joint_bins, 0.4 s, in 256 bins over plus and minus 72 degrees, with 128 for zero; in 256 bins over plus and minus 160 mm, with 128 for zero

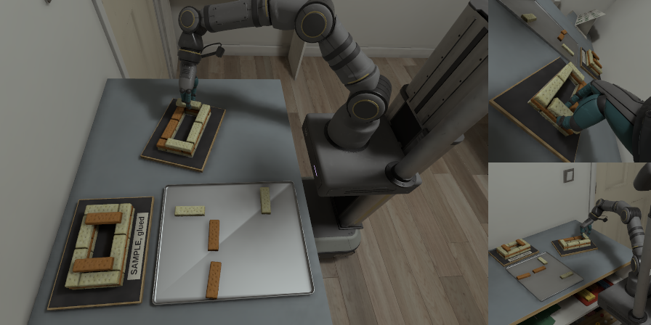R joints 29 44 14 65 30 74 -99, 558 -69 58, 1 2 -100, 31 95 2, 11, tips 13 22 105, 13 54 106, 6 37 53. Torso joints 469. Base. Camera 472 525 631, -9 -54 -83, -100 7 6

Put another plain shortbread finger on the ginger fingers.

128 128 128 129 128 127 128 46 128 120 129 127 136 130 128 128 128 128 128 128 128
